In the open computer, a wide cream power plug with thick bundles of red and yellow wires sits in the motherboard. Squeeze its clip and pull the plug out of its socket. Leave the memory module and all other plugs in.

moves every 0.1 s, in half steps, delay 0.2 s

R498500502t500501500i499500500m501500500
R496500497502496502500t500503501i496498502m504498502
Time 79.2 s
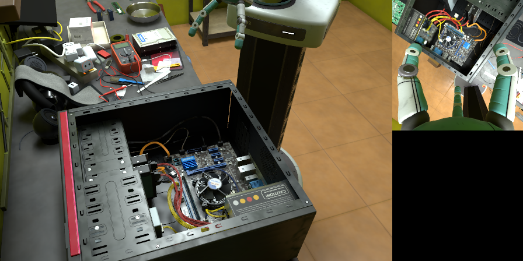C544 R516597421476585452463537585119t500431623i559534623m441534623e546505482

R494502491503488507500t500507502i491495503m509495503
R489506484506478511500t500503501i496498502m504498502
R484508479509470516500t500511502i486492503m514492503
R481508472510462522500t500501499i501501498m499501498
R478508467512454525500t500500498i503502497m497502497
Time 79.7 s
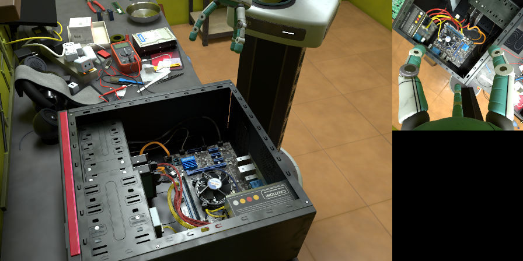C544 R515597419476585453451532581111t500437625i553531626m447531626e545506480

R476508465513452527500t500499498i505503497m495503497
R476508465513452527500t500503499i500500498m500500498
R476508463513452527500t500505500i498499499m502499499
R476508463515452527500t500505499i497498499m503498499
R476508463516452525500t500504500i496498500m504498500
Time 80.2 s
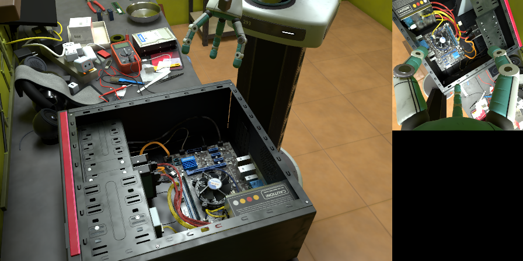C544 R509600409476585453415505553104t500442623i551530623m449530623e540509470

R476508465516450525500t500502500i496498500m504498500
R476508465518450524500t500501500i496497500m504497500
R476508465523450520500t500503500i496498500m504498500
R476506465525450517500t500507500i496498500m504498500
R476506465526448515500t500504500i496497500m504497500
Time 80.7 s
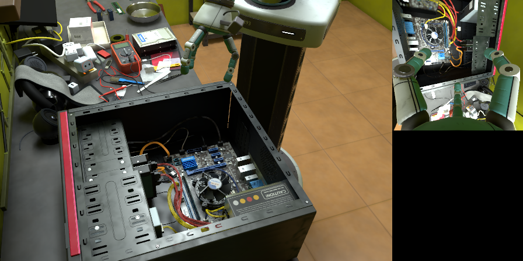C544 R503602399477587457403479509092t500447623i546526623m454526623e535513461

R478508467528448513500t500508500i496497500m504497500
R479508468529448509500t500507500i496497500m504497500
R479508470529446507500t500507500i496497500m504497500
R481508472528444505500t500505500i495497500m505497500
R480508474528444503500t500505500m504497500
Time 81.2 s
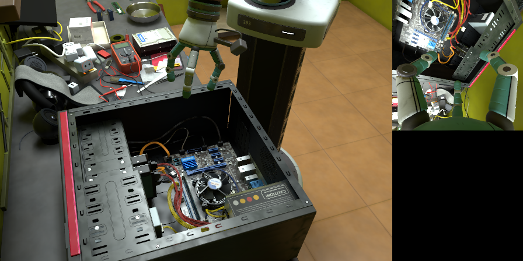C544 R498605390485595471413473457076t500458623i540523623m460523623e529522450

R482508474526444501500i495497500m505497500
R484510479525444498500t500504500i496497500m504497500
R485510481521444498500t500505500i496497500m504497500
R487508483519446497500t500505500i496498500m504498500
R490508488515452497500t500503500i496498500m504498500
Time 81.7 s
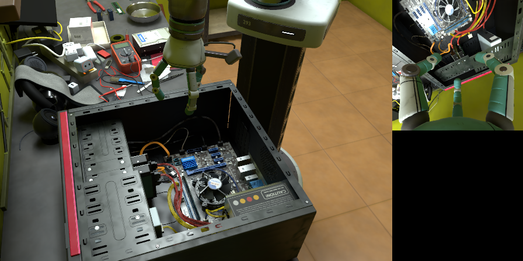C544 R494607384494599489447488416062t500464623i533519623m467519623e523536439

R491510492511462496500i498499500m502499500
R493512493509472496500t500507498i491495498m509495498
R495510495507484495500t500501500i499500500m501500500
R496510497t500504499i494496499m506496499
R498506502502498498500t500497501i502501501m498501501
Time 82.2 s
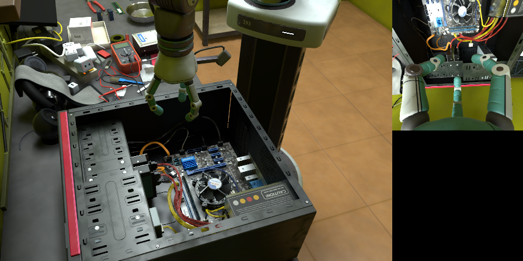C544 R492610381500600499476499403047t500471622i527515622m473515622e519550432

R499502504500500500500
hold
hold
hold
hold
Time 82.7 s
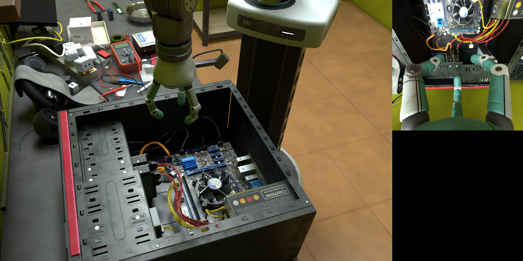C544 R492611381500600500476500403052t500468623i528516623m472516623e519551431

hold
R499498504
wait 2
R499498504
R499502504
R499514504e500516500
R497528504e500534500
R497542504e500546500
R500552502e500548500
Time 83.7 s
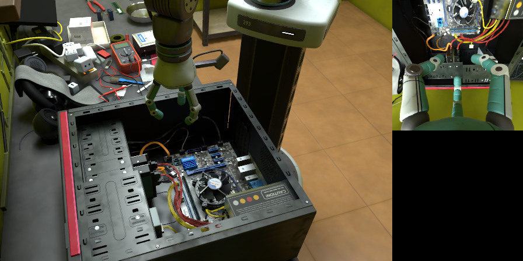C544 R492614381500600500476500403052t500468623i528516623m472516623e519554432

R500556502e500548498
R500546502e500544500
R499542504e500542500
R499540504e500544500
R499542504e500546500
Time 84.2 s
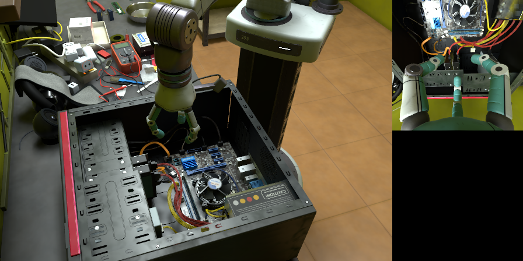C544 R492627381500600500476500403052t500468623i528516623m472516623e519566431

R499544504e500546500
R500544502e500546500
R500542502e500544500
R499534504e500542500
R499522504e500536500
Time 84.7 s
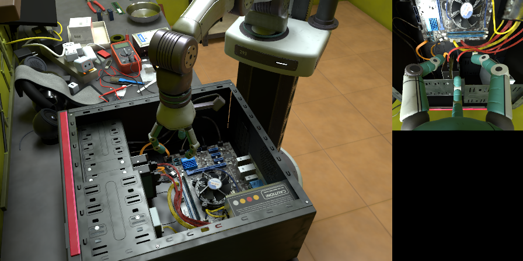C544 R492638381500600500476500403052t500468623i528516623m472516623e519578431

hold
hold
hold
hold
hold
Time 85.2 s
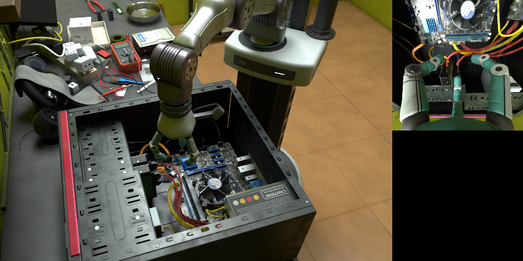C544 R492642381500600500476500403052t500468623i528516623m472516623e519582432

R498516510
R499532518500502500500
R498544522
R498554520
R500558512
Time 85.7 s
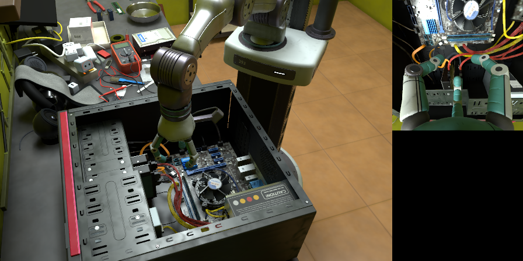C544 R492648383500600500475500403052t500468623i528516623m472516623e519580433

R501558506
R500554502
R498550502
R496540501
R496530501
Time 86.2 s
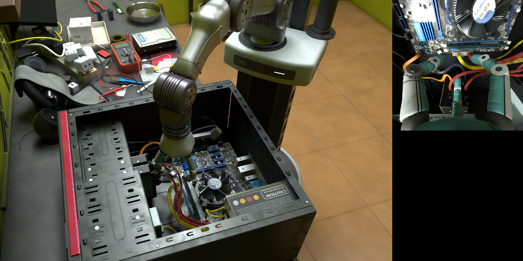C544 R492663385500600500475500403052t500468623i528516623m472516623e517585431

R498520502
R498512502
R498504502
hold
hold
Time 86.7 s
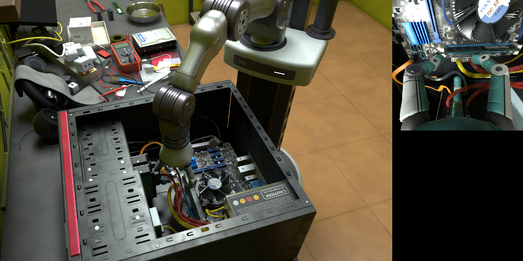C544 R491668384500600500475500403052t500468623i528516623m472516623e517588430

R498504502t500503499i496498499m504498499
R496508501t500504499i495497499m505497499
R494510499t500501500i499499500m501499500
R496510499t500503499i496498499m504498499
R498510502t500503501i497498501m503498501
R500508502t500504501
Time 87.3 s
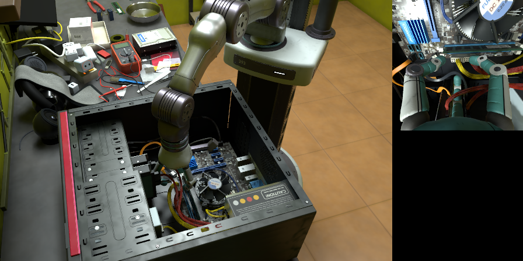C544 R490670384500600500475500403045t500470623i525515623m475515623e516591430

R502508502t500503501i497498501m503498501
R502510500t500505500i496498500m504497500
R502510500t500506500i496498500m505497500
R502508500500502500500t500505500i496498500
R502508500500504500500t500503499i497498499m504498499
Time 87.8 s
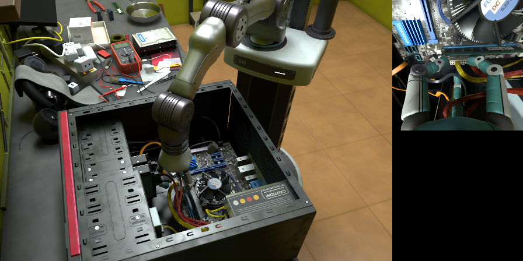C544 R491672384500600500475500403034t500477623i521512623m480512623e516592429

R502506500500508500500t500504499i495497499m506497498
R502502500t500502499i499499500m503499499
Rt500503499i497498499m503498498
Rt500498501i500500501m498501501
Rt500498501
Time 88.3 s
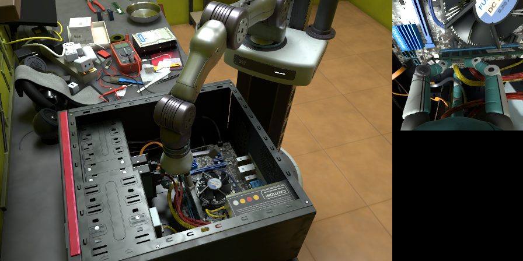C544 R491674383500600500471500404023t500482622i517510622m485508622e516593429

hold
Ri500500501
R500502502502500498500
R500504502
R500506500502500498500
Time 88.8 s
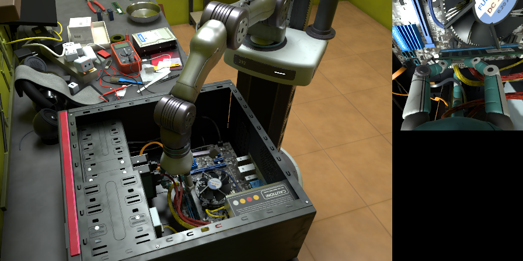C544 R491673383500600500471500404025t500481623i517510623m484509623e516593429

R500508500505500497500i500500501
R498510502505500497500
R498510502505500497500
R498512500
R498514500
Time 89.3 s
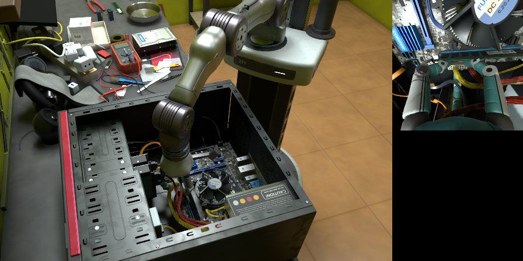C544 R491675383502600503471504404025t500481623i517510624m484509623e516598428

R496514499
R496516499
R494516497502500498500i500500499m499501500
Rt500499500i498499499m501500500
Rt500500501i497498499m501499499
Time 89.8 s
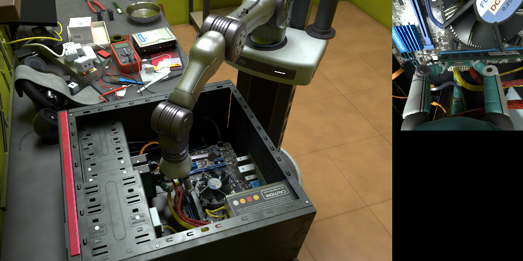C544 R491676383502600504472504404024t500482623i517510624m484509623e516601428

R497514495498498502500
R501512494493496503500
R503512492493494503500t500500499
R503510492495494503500
hold
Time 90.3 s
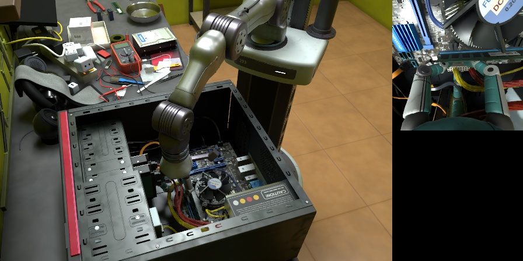C544 R491676383501600502473502404023t500483623i517510623m485509622e516598428

R501510494
hold
Rt500502499i494496498m504498499
R503508492493492503500t500512495i482489491m516491492
R506506491491490504500t500523487i470483478m527484480
R506506491491490504500t500528481i464479466m530483471
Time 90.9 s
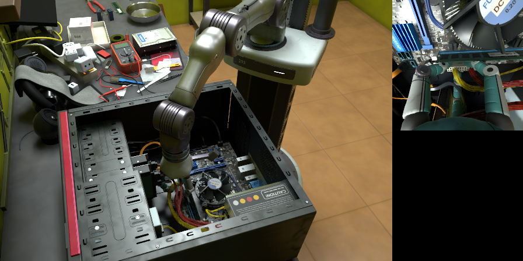C544 R491676383501600501474501403020t500483622i516509623m487507622e516596428

Ri464479465
R502504490m530483471
R499502492493488505500t500525482
R498502491
R498500489
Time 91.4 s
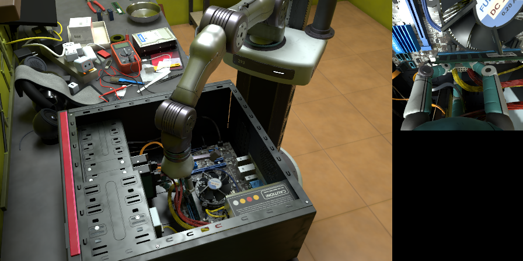C544 R492676383500600500473500404013t500488621i514508623m490506620e517595428

Ri464479464
hold
hold
R498496491
R496494491
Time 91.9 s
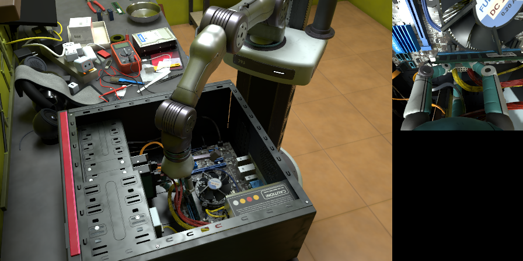C544 R492676383500600500473500404013t500488621i514508623m490506620e517595428

R496490491
R496488491
R496484491
R495482493t500526481
R495480493
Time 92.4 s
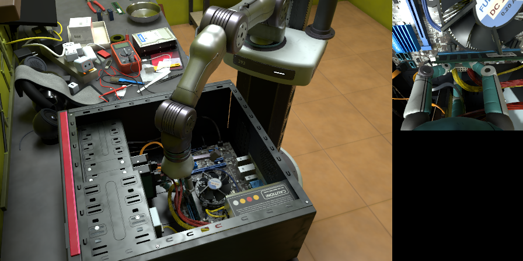C544 R492676383500600500474500404013t500488621i514508624m490506620e517595428

R495478493
R495476493
R495474493m531482470
R495472493i464479463
R495470495
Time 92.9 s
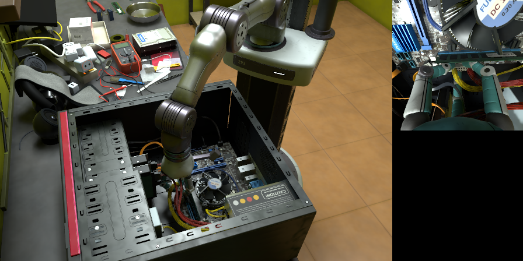C544 R492676383500600500474500403013t500488621i514508624m490506620e517593429

hold
R497468495
hold
hold
R494468497t500527480i464479462m531482469
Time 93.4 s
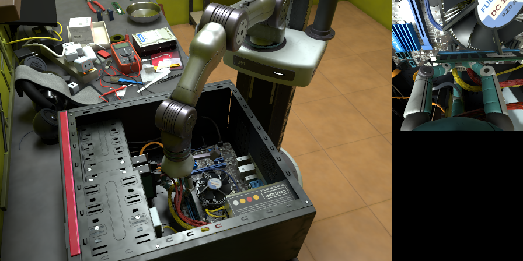C544 R492676383500600500475500403013t500488621i513508624m490506621e517592429

R496466497491492504500
R496466499
R496466499i464479462m532482468
Rt500523482i467481465m534480466
Rt500522483m535480464
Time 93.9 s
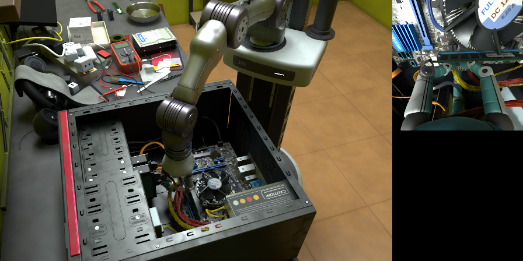C544 R492674383499600498477498403006t500493620i508504622m489507623e517590429

hold
Rm535480463
R492478497t500521484i471483469m534480466
R494486499t500516489i476486478m529483475
R498494502498500502500t500513491i479488482m526485480
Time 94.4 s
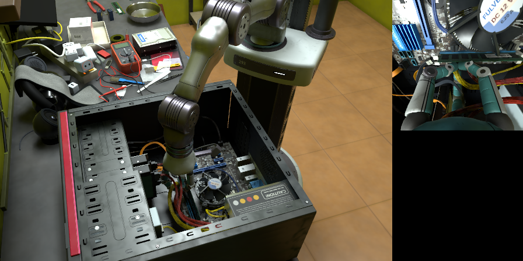C544 R492674383499600498478498402005t500494620i507504622m489507623e517590430

R498496502500502500500t500509495i484491488m521488486
R498496502500504498500t500499500i496498497m509495495
R496496501500504498500t500492502i505503501m500500499
R496498501502504498500t500489502i509505501m497502499
R494498501502504498500t500489502i510506502m497502499
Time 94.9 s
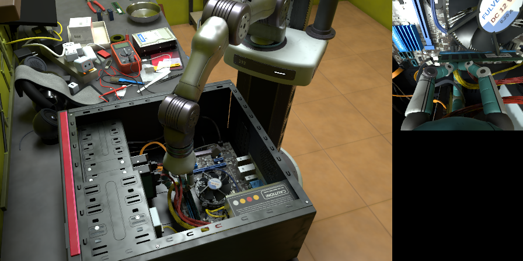C544 R492674383499600498476497403006t500493621i507504622m488507624e517590429

R496498501502504498500t500492501i509505502m495503500
R498498502502506498500t500497500i508504501m495503500
hold
Ri505503501
R500498502i502501500
